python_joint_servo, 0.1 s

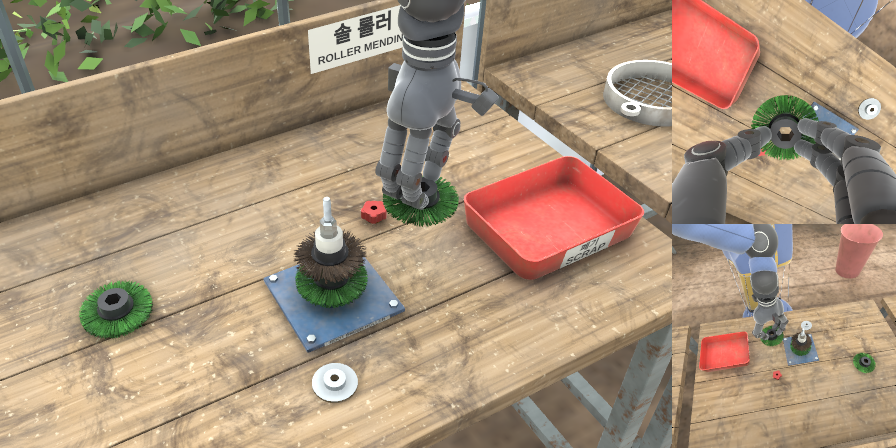R joints 132 35 -125 111 -70 28 59, 716 -211 170, 1 0 -100, -20 98 0, 32, tips 0 -28 176, 15 27 178, -15 25 178. Torso joints 541. Base. Camera 245 347 746, 56 -49 -67, -68 -73 -4
arm.servo_j([2.306, 0.613, -2.184, 1.939, -1.226, 0.480, 1.021])
arm.gripper.move(0.032)
arm.move_thumb(0.000, -0.028, 0.176)
arm.move_index(0.015, 0.027, 0.178)
arm.move_middle(-0.015, 0.025, 0.178)
torso.move(0.541)
base.move(0.000, 0.000, 0.000)

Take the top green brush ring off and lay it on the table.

arm.servo_j([2.235, 0.644, -2.179, 1.968, -1.211, 0.397, 1.032])
arm.gripper.move(0.017)
arm.move_thumb(0.000, -0.014, 0.171)
arm.move_index(0.015, 0.016, 0.175)
arm.move_middle(-0.015, 0.015, 0.175)
base.move(0.000, 0.000, -0.001)
